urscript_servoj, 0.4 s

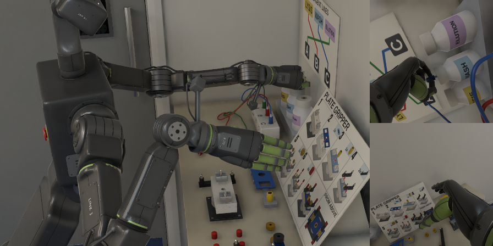R joints -21 61 68 139 -109 79 -89, 370 -393 345, 67 51 -54, 64 -77 5, 96, tips 15 -12 123, 21 106 124, 4 106 125, -13 107 122, -28 104 102. L joints 62 22 -52 63 1 -41 -22, 776 245 166, 69 65 -33, -69 73 0, 1, tips 17 -35 106, 18 -58 107, 7 -45 62, -10 -43 56, -22 -42 51. Torso joints 443. Base. Camera -57 -1398 967, 22 86 -46, 96 -28 -6
servoj([-0.3726, 1.0685, 1.1889, 2.4281, -1.9009, 1.3812, -1.5594]) # right
rq_move(0) # right
set_thumb([0.015, -0.012, 0.123]) # right
set_index([0.021, 0.106, 0.124]) # right
set_middle([0.004, 0.106, 0.125]) # right
set_ring([-0.013, 0.107, 0.122]) # right
set_little([-0.028, 0.104, 0.102]) # right
servoj([1.0796, 0.3906, -0.9074, 1.0953, 0.0126, -0.7147, -0.3862]) # left
rq_move(251) # left
set_thumb([0.017, -0.035, 0.106]) # left
set_index([0.018, -0.058, 0.107]) # left
set_middle([0.007, -0.045, 0.062]) # left
set_ring([-0.010, -0.043, 0.056]) # left
set_little([-0.022, -0.042, 0.051]) # left
set_torso([0.443])
set_base([0.000, 0.000, 0.0000])

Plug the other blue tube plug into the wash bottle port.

servoj([-0.3726, 1.0701, 1.1878, 2.4278, -1.9017, 1.3808, -1.5580]) # right
servoj([1.0526, 0.3912, -0.8838, 1.0966, -0.0228, -0.6844, -0.3382]) # left
rq_move(255) # left
set_thumb([0.020, -0.054, 0.095]) # left
set_index([0.022, -0.040, 0.095]) # left
set_middle([0.007, -0.045, 0.063]) # left
set_ring([-0.011, -0.043, 0.056]) # left
set_little([-0.021, -0.041, 0.051]) # left
set_base([0.000, 0.000, 0.0002])
